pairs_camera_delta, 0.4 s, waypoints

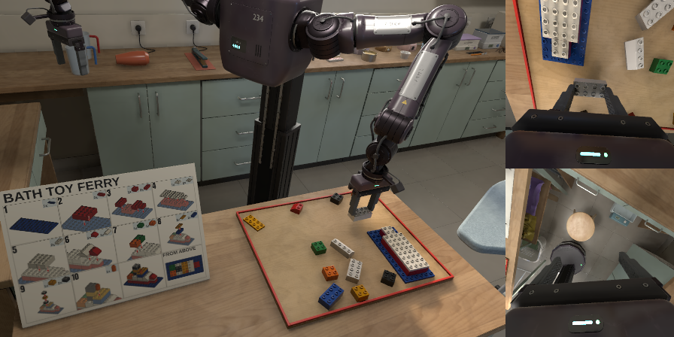R -543 -310 1090, -8 81 57, -79 -40 46, 110. L 325 120 1084, -8 81 58, -93 15 -34, 57. Base. Camera 779, 8 -81 -57

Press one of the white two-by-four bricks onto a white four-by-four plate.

R: position x=+0 y=+0 z=+0 | L: position x=+83 y=+52 z=-63 rotation rx=-0.8 ry=+2.7 rz=+1.7 grip=-6 | base forward=+0 left=+0 turn_left=+0.0
